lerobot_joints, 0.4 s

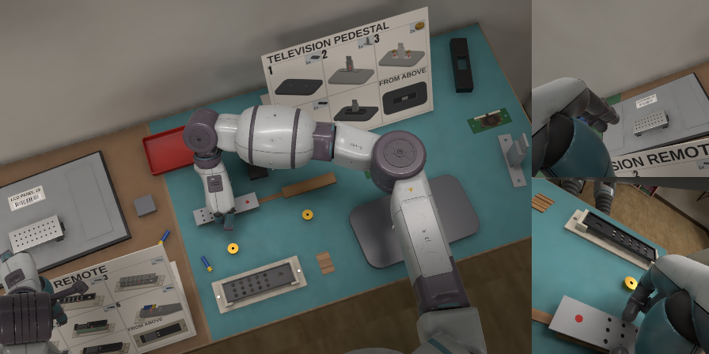R joints 127 31 -91 76 125 -97 -103, 761 -103 20, 1 0 -100, -86 51 -1, 18, tips 24 31 133, 25 85 135, 8 54 88. L joints 112 46 -27 106 61 -115 33, 741 330 336, 0 0 -100, -100 0 0, 119, tips 21 14 152, 30 -130 154, 6 -130 154. Torso joints 256. Base. Camera 156 164 1757, 32 -21 -92, -61 -79 -3
{"right_j1.pos": 126.6, "right_j2.pos": 31.4, "right_j3.pos": -91.2, "right_j4.pos": 76.3, "right_j5.pos": 125.4, "right_j6.pos": -97.1, "right_j7.pos": -103.2, "right_grip.pos": 15, "right_thumb_x.pos": 24.0, "right_thumb_y.pos": 31.0, "right_thumb_z.pos": 133.0, "right_index_x.pos": 25.4, "right_index_y.pos": 84.8, "right_index_z.pos": 134.8, "right_middle_x.pos": 8.4, "right_middle_y.pos": 54.3, "right_middle_z.pos": 87.5, "left_j1.pos": 112.4, "left_j2.pos": 46.5, "left_j3.pos": -27.0, "left_j4.pos": 105.5, "left_j5.pos": 60.6, "left_j6.pos": -115.1, "left_j7.pos": 33.2, "left_grip.pos": 100, "left_thumb_x.pos": 21.4, "left_thumb_y.pos": 13.5, "left_thumb_z.pos": 151.9, "left_index_x.pos": 29.9, "left_index_y.pos": -129.6, "left_index_z.pos": 153.6, "left_middle_x.pos": 5.8, "left_middle_y.pos": -130.1, "left_middle_z.pos": 154.5, "t1.pos": 255.8, "forward.pos": 0.0, "left.pos": 0.0, "turn_left.pos": 0.0}

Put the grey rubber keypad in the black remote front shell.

{"right_j1.pos": 127.2, "right_j2.pos": 31.4, "right_j3.pos": -90.3, "right_j4.pos": 76.2, "right_j5.pos": 125.8, "right_j6.pos": -98.1, "right_j7.pos": -102.4, "right_grip.pos": 12, "right_thumb_x.pos": 24.0, "right_thumb_y.pos": 33.1, "right_thumb_z.pos": 132.1, "right_index_x.pos": 25.4, "right_index_y.pos": 82.0, "right_index_z.pos": 133.8, "right_middle_x.pos": 8.4, "right_middle_y.pos": 54.3, "right_middle_z.pos": 83.4, "left_j1.pos": 112.4, "left_j2.pos": 46.5, "left_j3.pos": -27.0, "left_j4.pos": 105.5, "left_j5.pos": 60.6, "left_j6.pos": -115.1, "left_j7.pos": 33.1, "left_grip.pos": 100, "left_thumb_x.pos": 21.4, "left_thumb_y.pos": 13.5, "left_thumb_z.pos": 151.9, "left_index_x.pos": 29.9, "left_index_y.pos": -129.6, "left_index_z.pos": 153.6, "left_middle_x.pos": 5.8, "left_middle_y.pos": -130.1, "left_middle_z.pos": 154.5, "t1.pos": 255.8, "forward.pos": -0.1, "left.pos": 0.0, "turn_left.pos": 0.0}
